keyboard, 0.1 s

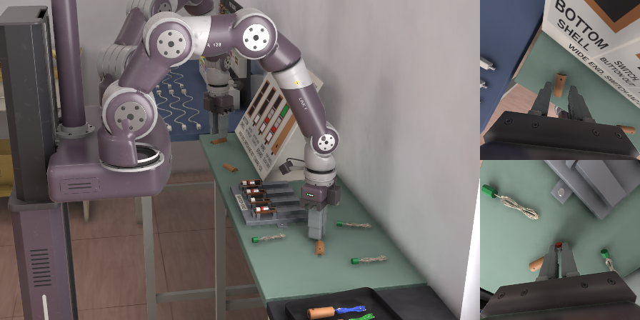R 174 704 1385, 0 100 0, 46 0 89, 11. L -63 689 2028, 0 100 0, 59 0 -81, 34. Base. Camera 722, 0 36 93, 100 0 0

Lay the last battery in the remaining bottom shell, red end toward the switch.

R> a2 r13 w1 x2
